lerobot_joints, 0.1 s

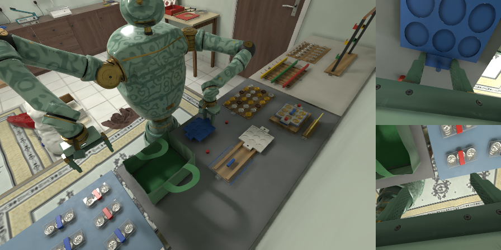R joints 22 132 -31 127 138 -67 30, 310 -455 215, 0 0 -100, 0 -100 0, 110. L joints 95 32 -112 124 98 -86 31, 357 110 34, 0 -1 -100, -100 -1 0, 43. Torso joints 292. Base. Camera 811 -423 741, -53 44 -73, 68 73 -6
{"right_j1.pos": 21.6, "right_j2.pos": 132.2, "right_j3.pos": -30.5, "right_j4.pos": 127.0, "right_j5.pos": 137.9, "right_j6.pos": -67.1, "right_j7.pos": 30.3, "right_grip.pos": 100, "left_j1.pos": 95.1, "left_j2.pos": 32.2, "left_j3.pos": -111.7, "left_j4.pos": 124.2, "left_j5.pos": 97.9, "left_j6.pos": -85.7, "left_j7.pos": 30.9, "left_grip.pos": 39, "t1.pos": 291.9, "forward.pos": 0.0, "left.pos": 0.0, "turn_left.pos": 0.0}

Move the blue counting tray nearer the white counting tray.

{"right_j1.pos": 21.5, "right_j2.pos": 132.2, "right_j3.pos": -30.5, "right_j4.pos": 127.0, "right_j5.pos": 137.9, "right_j6.pos": -67.1, "right_j7.pos": 30.3, "right_grip.pos": 100, "left_j1.pos": 93.4, "left_j2.pos": 37.7, "left_j3.pos": -112.8, "left_j4.pos": 124.6, "left_j5.pos": 94.8, "left_j6.pos": -84.6, "left_j7.pos": 25.9, "left_grip.pos": 27, "t1.pos": 291.8, "forward.pos": 0.0, "left.pos": -0.1, "turn_left.pos": 0.0}
